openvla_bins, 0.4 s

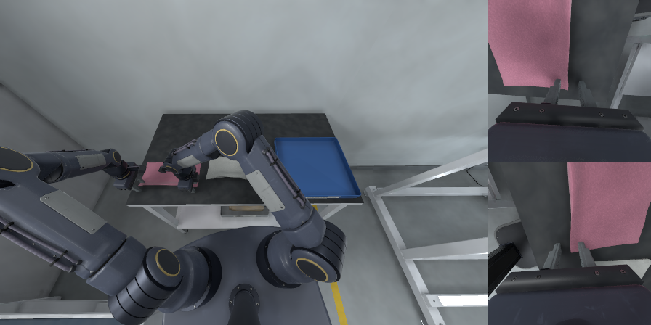R -237 112 763, 0 53 85, 2 -85 53, 34. L -491 108 766, 0 53 85, -2 85 -53, 34. Base. Camera 1474, 0 -56 -83

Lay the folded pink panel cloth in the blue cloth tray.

129 129 133 126 128 128 80 127 129 132 128 130 127 80 128 128 128
